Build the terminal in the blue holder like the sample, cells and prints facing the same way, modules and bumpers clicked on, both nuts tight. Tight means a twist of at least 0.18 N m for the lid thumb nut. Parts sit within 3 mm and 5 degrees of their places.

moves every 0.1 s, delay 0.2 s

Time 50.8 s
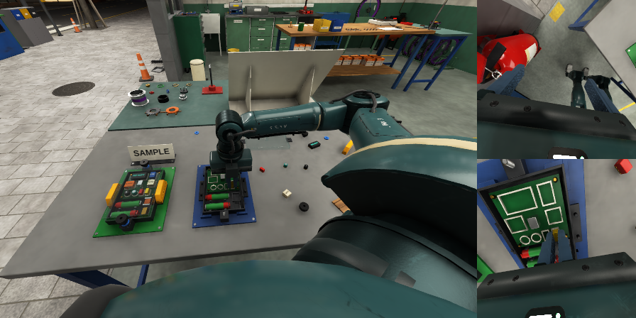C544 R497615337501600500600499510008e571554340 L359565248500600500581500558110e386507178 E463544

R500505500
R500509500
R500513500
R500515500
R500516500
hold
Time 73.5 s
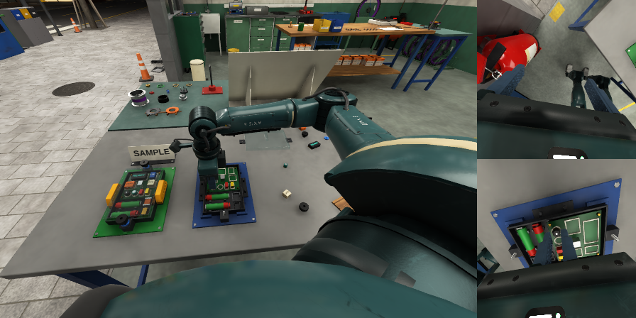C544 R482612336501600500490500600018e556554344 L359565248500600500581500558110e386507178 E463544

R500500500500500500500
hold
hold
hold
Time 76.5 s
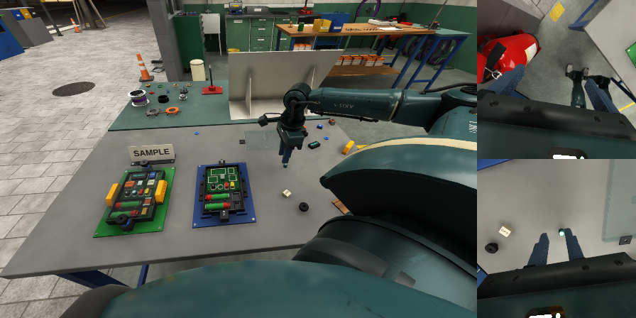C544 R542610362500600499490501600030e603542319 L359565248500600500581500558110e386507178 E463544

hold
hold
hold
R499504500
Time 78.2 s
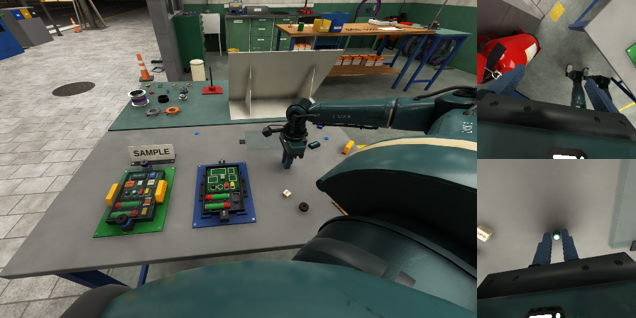C544 R545620363501600499491501600015e602544320 L359565248500600500581500558110e386507178 E463544

hold
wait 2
R500493500
R499485499
R490474495
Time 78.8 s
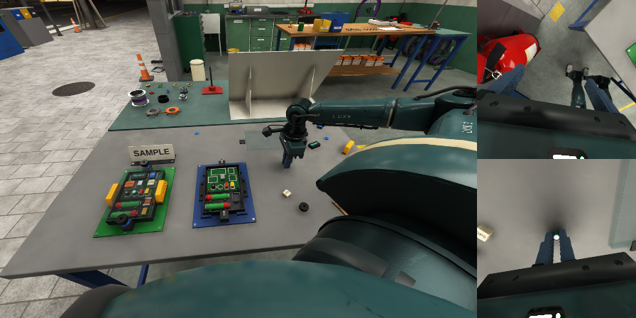C544 R545620363501600499491501600012e602544320 L359565248500600500581500558110e386507178 E463544

R479468490
R464473483
R452483477e479504521 Le500500500
R446492474
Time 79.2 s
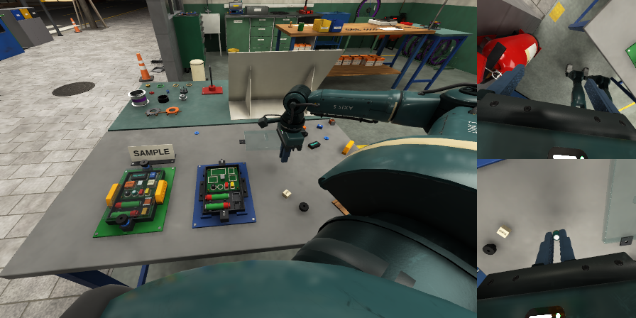C544 R539609361501600499491501600012e602543320 L359565248500600500581500558110e386507178 E463544

R445497474
R445500473
R445500474
R447501475
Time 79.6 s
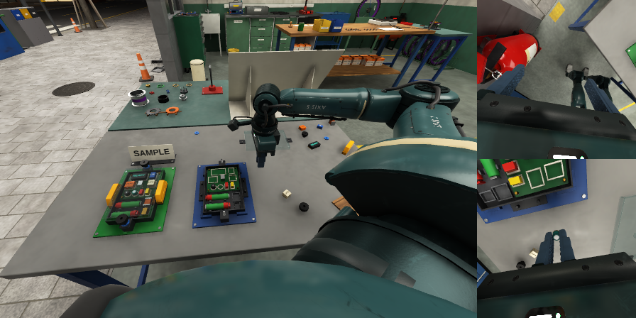C544 R516606350501600500490501600012e591546330 L359565248500600500581500558110e386507178 E463544

R450502476e453506520
R459504480
R468507485
R482509492
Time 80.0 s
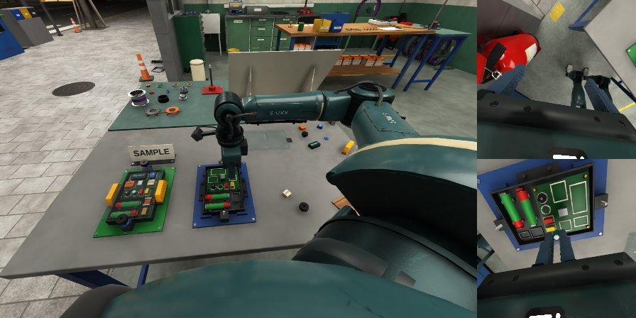C544 R494606339501600500490500600012e571549341 L360565248500600500581500558110e386507178 E463544

R493510497500500500500
R499508499
R500505500
R500503500
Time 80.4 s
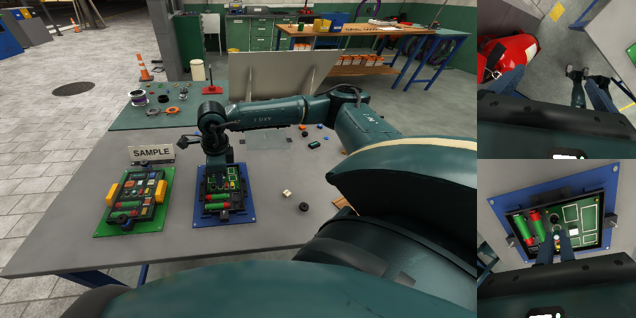C544 R487610336501600500491500600012e562552343 L359565248500600500581500558110e386507178 E463544

hold
R500501500
hold
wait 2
R500503500
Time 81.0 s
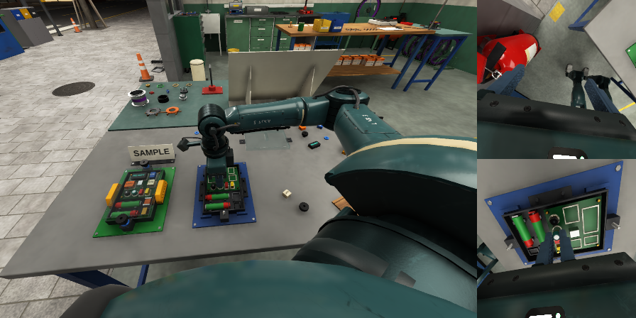C544 R487611336501600500490500600012e562552343 L359565248500600500581500558110e386507178 E463544

R500506501
R500507501
R500507500
R500507500
R500506500
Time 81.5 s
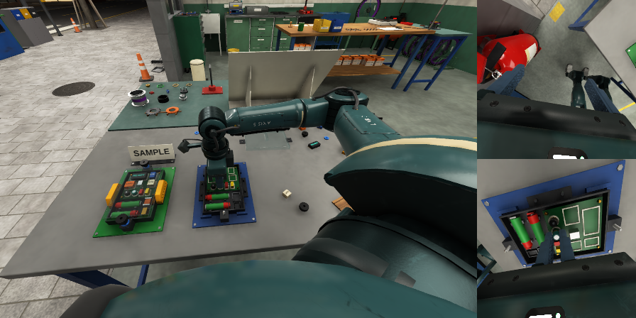C544 R487613336501600500490500600012e562553343 L359565248500600500581500558110e386507178 E463544

R500503500
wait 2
R500504500
R500506500
R500510500
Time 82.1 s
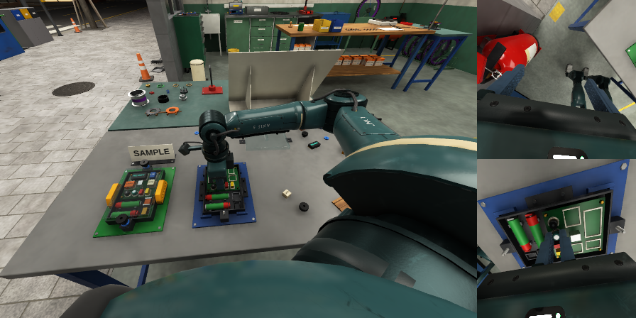C544 R487615336501600500490500600012e562554343 L359565248500600500581500558110e386507178 E463544

R501514500
R501516500
R501517500
R501517500
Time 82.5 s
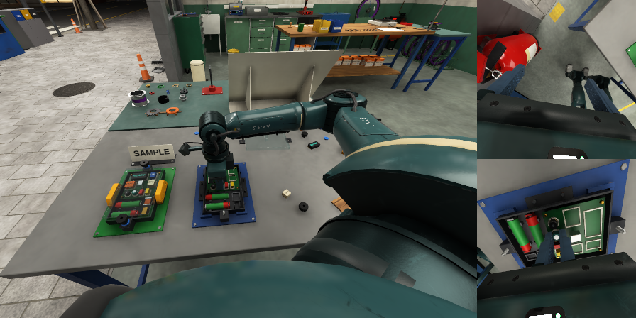C544 R487615337501600500490500600013e561554344 L359565249500600500581500558110e386507179 E463544

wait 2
R501514500
R501513500
R500509500
R500504500500500500500
R500502500
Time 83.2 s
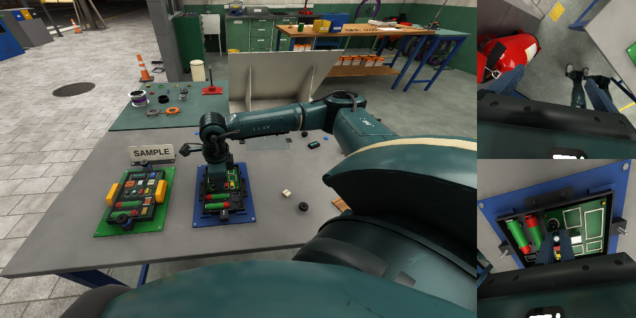C544 R487616337501600500490500600012e561555344 L359565248500600500581500558110e386507179 E463544

R500500500500500500510
R500500500500500500505
hold
hold
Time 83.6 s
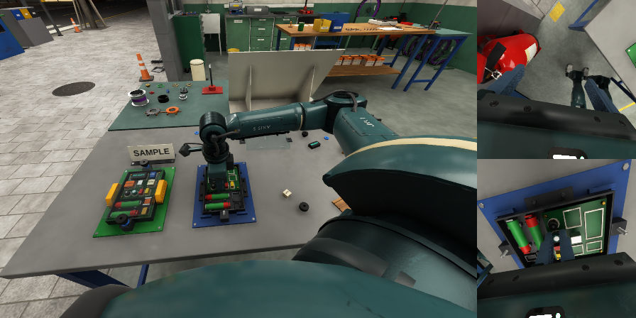C544 R487616336501600500490500600012e562555343 L359565248500600500581500558110e386507178 E463544

hold
hold
R500499500
R500494500
R499489500
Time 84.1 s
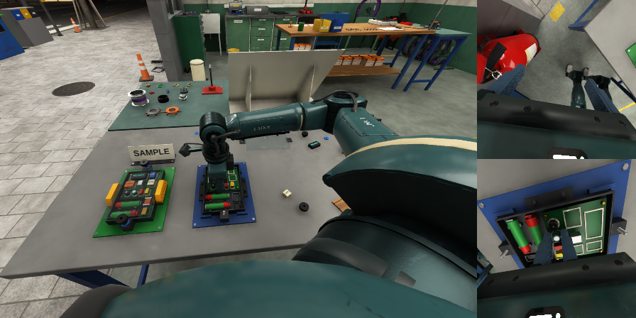C544 R487616336501600500490500600017e562555343 L359565248500600500581500558110e386507178 E463544

R500490500
R501495500
R501499500499500499500
hold
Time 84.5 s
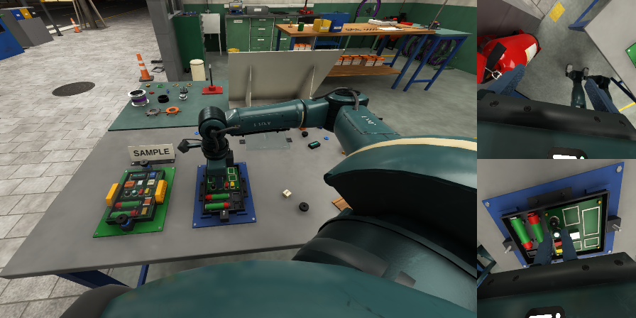C544 R487612336501600500490500600017e562553343 L359565248500600500581500558110e386507178 E463544

hold
R500500500500500500483
hold
hold
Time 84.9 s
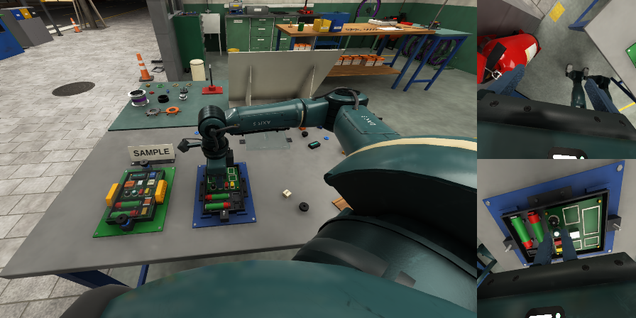C544 R487612336502600500490501600017e562553343 L359565248500600500581500558110e386507178 E463544

hold
R500501500
R500504500
R500507500
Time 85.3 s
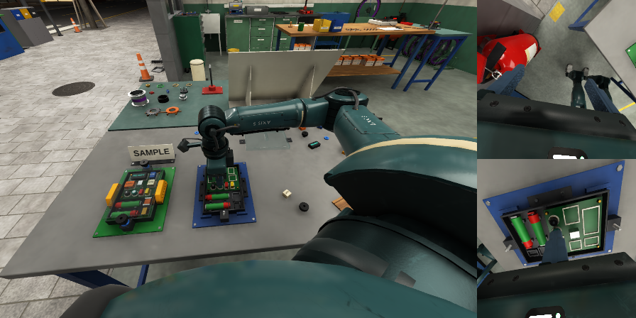C544 R487612336501600500490501600000e562553343 L359565248500600500581500558110e386507178 E463544

R500509500
R500510500
R501514500
R501517500
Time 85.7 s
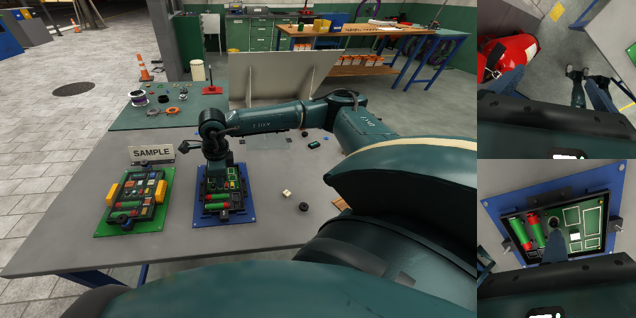C544 R487614337501600500490500600000e561554344 L359565248500600500581500558110e386507179 E463544

R501518500
hold
hold
R501509500
R502498501
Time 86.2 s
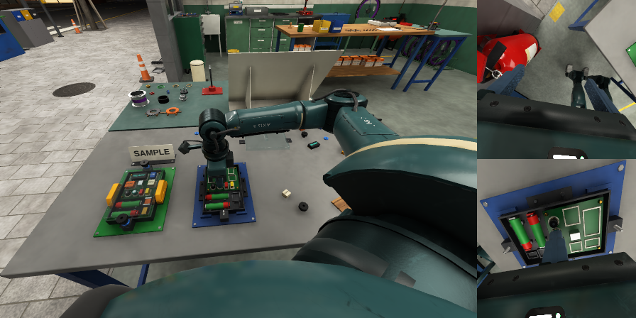C544 R487614337501600500490500600000e561554344 L359565249500600500581500558110e386507179 E463544

R511484511
R522471522
R533476534e533482492
R540489543501499501540
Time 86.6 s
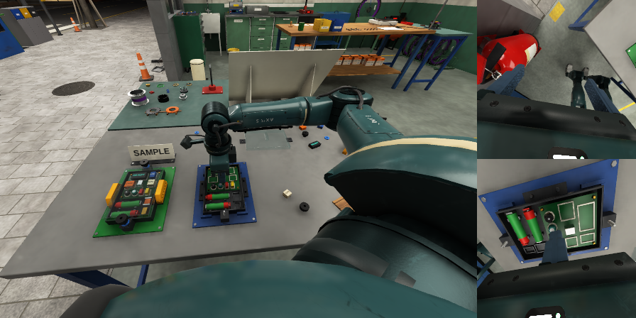C544 R490609339502600499490501600000e564553343 L360565248500600500581500558110e386507178 E463544

R544497547500499501540
R545500546500499500540
R545500546501500500534
R545500547501500500500
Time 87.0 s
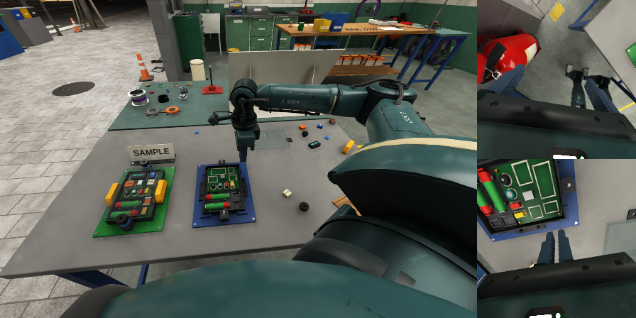C544 R507604358500600499489501599013e578547338 L359564248500600500581500558110e386507178 E463544

R545500547
R544500546500499500500
R544500546
R544500546
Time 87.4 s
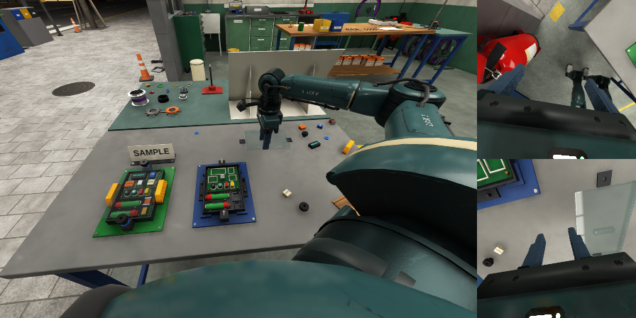C544 R527604378500600500489500599043e587546333 L359565248500600500581500558110e386507178 E463544

R544501546501499499500e494497504
R543501545
R538500541501499500500
R532500535
